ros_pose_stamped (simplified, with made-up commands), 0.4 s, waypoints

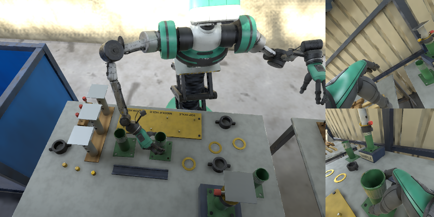R 489 -294 104, -11 68 -72, 99 16 -1, 80, tips 15 -1 125, 24 94 126, 6 94 125, -10 40 66, -21 39 60. L 487 370 394, 48 -5 -88, -87 9 -48, 96, tips 15 12 123, 21 -106 124, 4 -106 125, -13 -107 122, -28 -104 102. Base. Camera 965 -317 1074, -58 5 -81, 11 99 -1
right_pose: {position: {x: 0.4886, y: -0.2935, z: 0.1043}, orientation: {x: -0.604, y: -0.705, z: -0.239, w: 0.285}}
right_gripper: {position: 0.0800}
right_thumb: {thumb_x: 0.0151, thumb_y: -0.0006, thumb_z: 0.1248}
right_index: {index_x: 0.0235, index_y: 0.0945, index_z: 0.1257}
right_middle: {middle_x: 0.0060, middle_y: 0.0942, middle_z: 0.1254}
right_ring: {ring_x: -0.0099, ring_y: 0.0403, ring_z: 0.0665}
right_little: {little_x: -0.0213, little_y: 0.0393, little_z: 0.0597}
left_pose: {position: {x: 0.4869, y: 0.3700, z: 0.3944}, orientation: {x: -0.650, y: 0.719, z: -0.183, w: 0.167}}
left_gripper: {position: 0.0960}
left_thumb: {thumb_x: 0.0150, thumb_y: 0.0120, thumb_z: 0.1231}
left_index: {index_x: 0.0211, index_y: -0.1057, index_z: 0.1242}
left_middle: {middle_x: 0.0040, middle_y: -0.1062, middle_z: 0.1253}
left_ring: {ring_x: -0.0125, ring_y: -0.1069, ring_z: 0.1215}
left_little: {little_x: -0.0281, little_y: -0.1044, little_z: 0.1022}
base: {forward: 0.0000, left: 0.0000, turn_left: 0.000}

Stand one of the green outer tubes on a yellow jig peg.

right_pose: {position: {x: 0.4885, y: -0.2935, z: 0.1046}, orientation: {x: -0.604, y: -0.705, z: -0.239, w: 0.284}}
right_gripper: {position: 0.0727}
right_thumb: {thumb_x: 0.0151, thumb_y: 0.0024, thumb_z: 0.1248}
right_index: {index_x: 0.0235, index_y: 0.0905, index_z: 0.1257}
right_middle: {middle_x: 0.0060, middle_y: 0.0892, middle_z: 0.1254}
right_little: {little_x: -0.0211, little_y: 0.0394, little_z: 0.0598}
left_pose: {position: {x: 0.4867, y: 0.3701, z: 0.3944}, orientation: {x: -0.650, y: 0.719, z: -0.183, w: 0.167}}
